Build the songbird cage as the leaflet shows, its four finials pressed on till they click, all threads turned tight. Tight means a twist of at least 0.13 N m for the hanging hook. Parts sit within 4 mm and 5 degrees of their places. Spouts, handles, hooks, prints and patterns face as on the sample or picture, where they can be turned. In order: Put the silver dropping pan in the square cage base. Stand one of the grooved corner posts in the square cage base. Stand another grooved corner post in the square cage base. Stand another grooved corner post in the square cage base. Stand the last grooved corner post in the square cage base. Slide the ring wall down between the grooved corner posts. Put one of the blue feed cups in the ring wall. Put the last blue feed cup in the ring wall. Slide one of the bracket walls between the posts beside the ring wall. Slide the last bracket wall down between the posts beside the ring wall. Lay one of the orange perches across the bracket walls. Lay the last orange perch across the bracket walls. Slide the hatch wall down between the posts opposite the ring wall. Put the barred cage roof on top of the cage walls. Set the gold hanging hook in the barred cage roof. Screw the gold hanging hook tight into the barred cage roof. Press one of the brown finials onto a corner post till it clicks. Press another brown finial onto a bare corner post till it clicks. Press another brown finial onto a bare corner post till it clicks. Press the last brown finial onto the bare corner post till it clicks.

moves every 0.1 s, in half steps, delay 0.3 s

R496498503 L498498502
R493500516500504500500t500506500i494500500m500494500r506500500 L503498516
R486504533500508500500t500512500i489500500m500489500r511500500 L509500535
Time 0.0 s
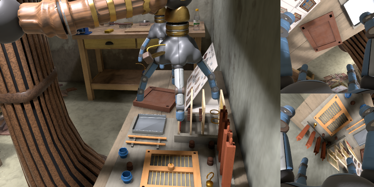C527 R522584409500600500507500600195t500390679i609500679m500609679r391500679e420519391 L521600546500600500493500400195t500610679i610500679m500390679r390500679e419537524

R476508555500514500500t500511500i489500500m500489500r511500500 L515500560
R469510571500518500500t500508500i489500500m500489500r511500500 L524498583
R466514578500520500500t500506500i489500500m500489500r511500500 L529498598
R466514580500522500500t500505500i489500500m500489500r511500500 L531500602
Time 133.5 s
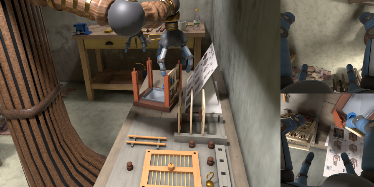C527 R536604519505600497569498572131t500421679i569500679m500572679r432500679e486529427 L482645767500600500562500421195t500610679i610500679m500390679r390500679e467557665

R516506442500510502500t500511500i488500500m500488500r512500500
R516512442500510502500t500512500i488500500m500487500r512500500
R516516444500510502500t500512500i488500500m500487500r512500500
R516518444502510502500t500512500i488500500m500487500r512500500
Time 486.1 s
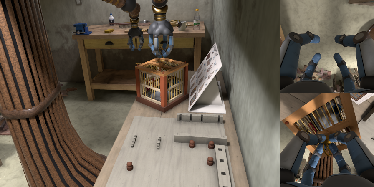C527 R522603566500600500454500411018t500481678i519500678m500519678r481500678e502499469 L482646767500600500562500422060t500540679i539500679m500460679r460500679e476544666

hold
hold
R498502500
R496506501
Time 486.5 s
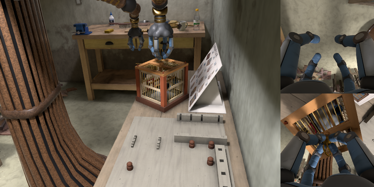C527 R522603566500600500454500411018t500481678i519500678m500519678r481500678e502500469 L482645767500600500562500422060t500540679i539500679m500460679r460500679e476544667

R496508499
R498508498
R498508498
R497508496
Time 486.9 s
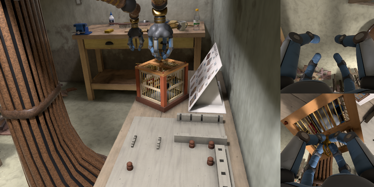C527 R522605567500600500454500411018t500481678i519500678m500519678r481500678e502501469 L482645767500600500562500422060t500540679i539500679m500460679r460500679e476544667

R498498498
hold
hold
hold
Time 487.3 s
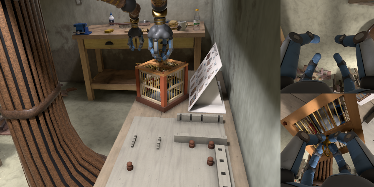C527 R522605567500600500454500411018t500481678i519500678m500519677r481500678e502502469 L482645767500600500562500422060t500540679i539500679m500460679r460500679e476544667

hold
R497498496
Ri487501493m501488494r513499493
R499502496
R499508496498500498500
R499512494
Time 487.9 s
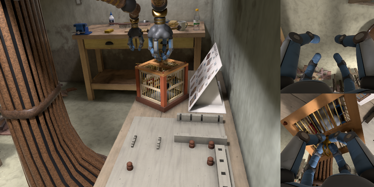C527 R522605567500600500454500411018t500480678i519500678m500519677r481500678e502502469 L482645767500600500562500422060t500540679i539500679m500460679r460500679e476544667

R497514494500500500500
R497498496
hold
hold
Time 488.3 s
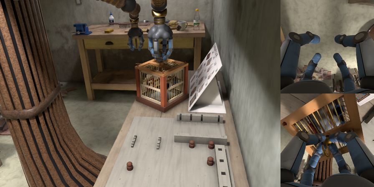C527 R522606567501600499454500411018t500481678i518500677m500518677r481499678e502502470 L481645767500600500562500422060t500540679i539500679m500460679r460500679e476544667

hold
hold
hold
hold
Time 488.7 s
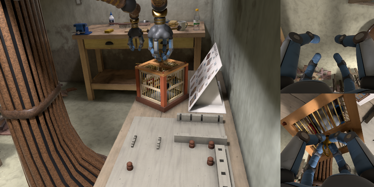C527 R522606567500600500454500411018t500481678i519500678m500519678r481499678e502502469 L482645767500600500562500422060t500540679i539500679m500460679r460500679e476544667

R499502496
R497500496
R498498498
R498496498
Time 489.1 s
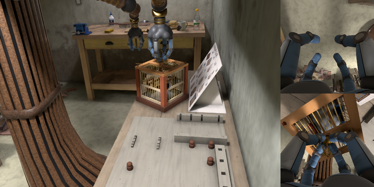C527 R522606567500600500454500411018t500481678i519500678m500519678r481499678e502502469 L482645767500600500562500422060t500540679i539500679m500460679r460500679e476544667

R497498496i487499493r513501493
R497500496
R498502498
R498502498
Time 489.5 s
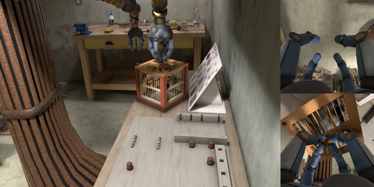C527 R522606566500600500454500411018t500481678i519500678m500519678r481500678e502502469 L482645767500600500562500422060t500540679i539500679m500460679r460500679e476544667

R498502498
R498502498
R497502496
R497502496
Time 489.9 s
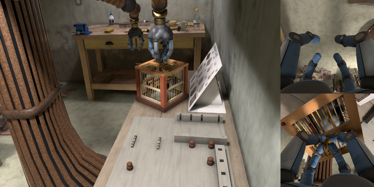C527 R522607567500600500454500411018t500481678i519500678m500519678r481500678e502503469 L482645767500600500562500422060t500540679i539500679m500460679r460500679e476544667

R498502498
R498504498
hold
R497504496
hold
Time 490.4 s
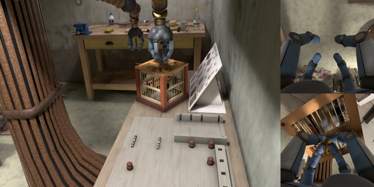C527 R522607567500600500454500411018t500481678i519500678m500519678r481500678e502503469 L482645767500600500562500422060t500540679i539500679m500460679r460500679e476544667

hold
hold
R497502496
R498498498t500509495i487500493m499488493r513499493
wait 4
R495500497t500508496i488500494m500489494r512499494
R493500497500506500500t500507496i489500494m500490495r510499495
R495498497500540500500
R496498499500574500500t500509496i486500493m499488494r513499494e501506506
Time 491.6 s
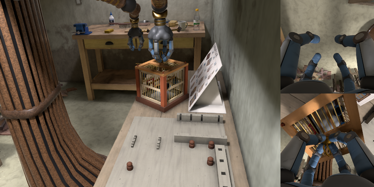C527 R522607567500600500454500411018t500481678i519500678m500519677r481500678e502503469 L482645767500600500562500422060t500540679i539500679m500460679r460500679e476544667

R496500499500590498500t500510495i485501492m499486493r514499493 Le495502505
R498498498500594498500t500511494i483501491m499485492r515499492
R498500498500594500500
R495500497500594500500e499514504
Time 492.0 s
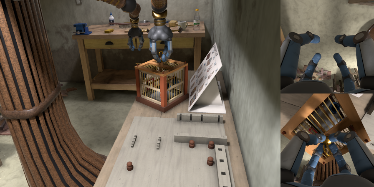C527 R522607566500600500419500441018t500480678i519500678m500519677r481500678e502503469 L482646767500600500562500422060t500540679i539500679m500460679r460500679e476545666

R496498499500592500500i484500491 Le493502505
R498500498500592498500e501506508
R498498498500594498500 Le498510502
R498498498500594500500
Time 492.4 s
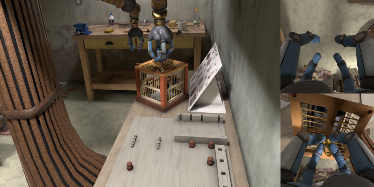C527 R522607566500600499400500499018t500481678i519500678m500519678r481500678e502504469 L482645767500600500562500422060t500540679i539500679m500460679r460500679e475543667

R498500498500592500500
R495500497500592500500e499516504
R497498496500592500500e501508506 Le495500505
R498498498500594500500
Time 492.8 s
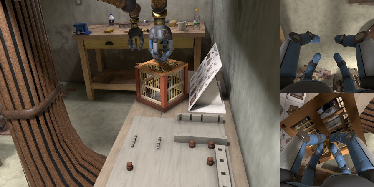C527 R522607567500600499429501571018t500481678i519500678m500518677r481500678e502505469 L482645767500600500562500422060t500540679i539500679m500460679r460500679e476544667

R498498498500594500500e501508506
R498498498500592498500
R497498496500592498500e499506506
R497498496500594500500 Le489496508
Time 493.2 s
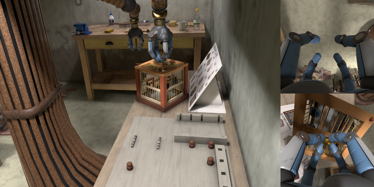C527 R522607567500600499492501600018t500481678i519500678m500518677r481500678e502506469 L482645767500600500562500422060t500540679i539500679m500460679r460500679e476544666

R498498498500594500500e499510504
R496498499500592500500e501508504
R496498499500592500500r516500491
R497498496500592500500e501506504
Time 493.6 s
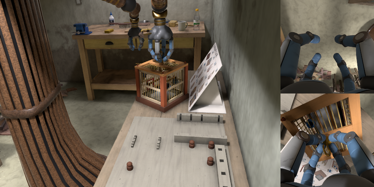C527 R522607566500600499559501581018t500481678i519500678m500519677r481500678e502507468 L481646767500600500562500422060t500540679i539500679m500460679r460500679e475543667

R497498496500594500500
R498498498500594498500
R496498499502592498500e498510502
R496498499502592500500
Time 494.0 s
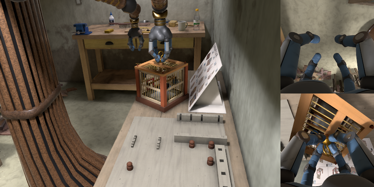C527 R522607566499600499597501523018t500481678i519500678m500519678r481500678e502508468 L482645767500600500562500422060t500540679i539500679m500460679r460500679e476544666

R497498496500594500500e499508506
R497500496500594500500
R498498498500592498500e501504504
R498498498500592498500
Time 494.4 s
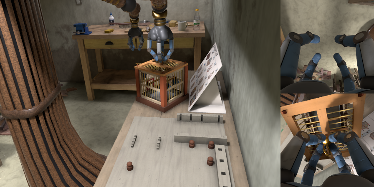C527 R522607566499600500589501455018t500481678i519500678m500519678r481500678e502510467 L482645767500600500562500422060t500540679i539500679m500460679r460500679e475543667

R498498498500594500500e498528500
R498498498502592500500e493550495
R497498496500562498500
R495498497500524498500
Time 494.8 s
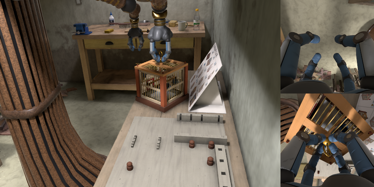C527 R522607567500600500547500412018t500481678i519500678m500519678r481500678e501512467 L482645767500600500562500422060t500540679i539500679m500460679r460500679e476544666

hold
hold
hold
hold
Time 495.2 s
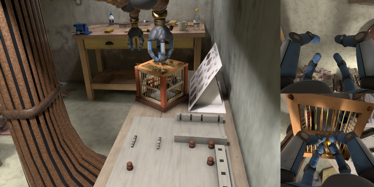C527 R522607566500600500511500401018t500481678i519500678m500519678r481500678e501517465 L482645767500600500562500422060t500540679i539500679m500460679r460500679e476544667

hold
R497496496
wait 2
Rt500509495i486500493m500487493r514499492
Rt500504498i494500497m500495497r506500497
Rt500499500i501500500m500501500r499500500
Rt500499500m500501500r499500500
Rt500499500i501500500m500501500r498500500
Rt500498500i502500500m500502500r498500500
Rt500497499i503500499m500503499r497500499
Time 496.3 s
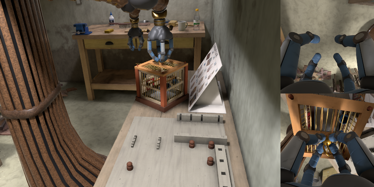C527 R522607566500600500512500401022t500479679i521500678m500521678r479500678e501517465 L482645767500600500562500422060t500540679i539500679m500460679r460500679e476543667

hold
Rt500498500i503500500m500503500r497500500
Rt500498501m500503501r498500501
Ri502500501r498500501
R498502498m500502501
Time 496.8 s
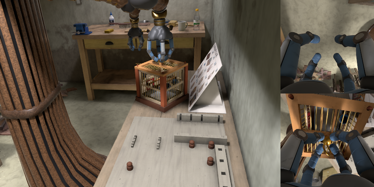C527 R521607566500600500512500401029t500475678i525500678m500524678r476500678e501517465 L482645767500600500562500422060t500540679i539500679m500460679r460500679e476543667

R498504498500498500500r499500501
R498504498500470500500
R498500498500432500500e502496510
R498498498500410500500e504486509
R498498498500406500500
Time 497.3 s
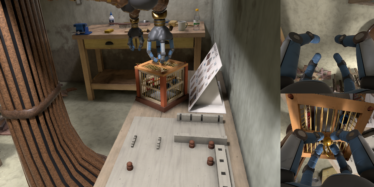C527 R522608566500600500521500402032t500474679i526500678m500526678r474500679e501517466 L482645767500600500562500422060t500540679i539500679m500460679r460500679e476544667

R498498498500406500500e502492510
R497496496500406500500
R497498496500406500500e502490510
R498500498500406502500
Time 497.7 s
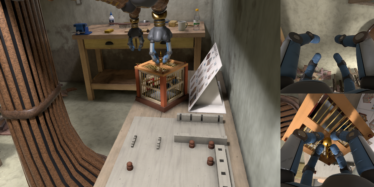C527 R521608566500600500579500438032t500474679i526500678m500526678r474500679e501514466 L482645767500600500562500422060t500540679i539500679m500460679r460500679e476544666

R498498498500406502500e502492512
R498498498500406500500
R498498498500406500500e502492510
R498498498500406500500
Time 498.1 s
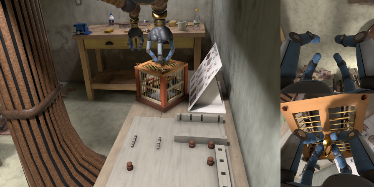C527 R521608566499600500600501505032t500474679i526500678m500526678r474500679e501512467 L482645767500600500562500422060t500540679i539500679m500460679r460500679e476544667

R497498496500406500500e502492510
R497498496500406500500
R498498498500408500500e502496510
R498498498500408500500
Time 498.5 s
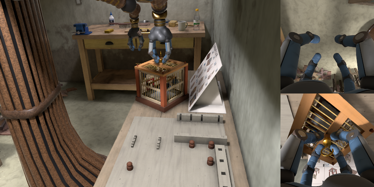C527 R521608566500600500572500569032t500474679i526500678m500526678r474500679e502510467 L482645767500600500562500422060t500540679i539500679m500460679r460500679e476544666

R498498498500406500500e500498510
R498498498500406500500
R497498496500406500500e502492510
R495500497500406500500
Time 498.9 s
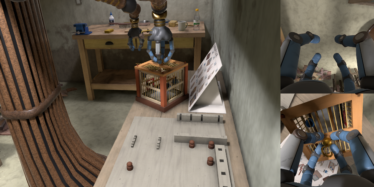C527 R522608566500600500501500600032t500474679i526500678m500526678r474500679e502509468 L482645767500600500562500422060t500540679i539500679m500460679r460500679e476544666

R500496498500406500500e501494506
R498498498500406500500
R498500498500406500500e500498510
R498498498500406500500
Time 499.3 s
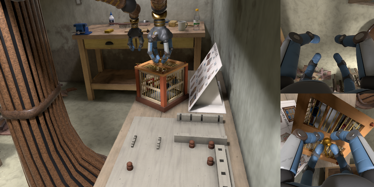C527 R522608566500600499435500576032t500474679i526500678m500526678r474500679e502507468 L482645767500600500562500422060t500540679i539500679m500460679r460500679e476544666

R496498499500406500500e501496508
R495500497500406500500 Le499508504
R500496498500406500500
R500494498502408500500
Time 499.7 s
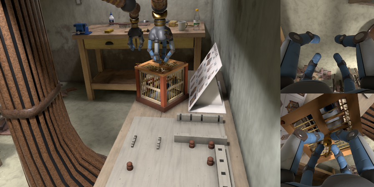C527 R521608566500600499403500523032t500474679i526500678m500526678r474500679e502506469 L481645767500600500562500422060t500540679i539500679m500460679r460500679e476544667

R495502497502408500500e501502504
R498498498500406500500
R498496498500406500500e500500510
R498498498500406500500
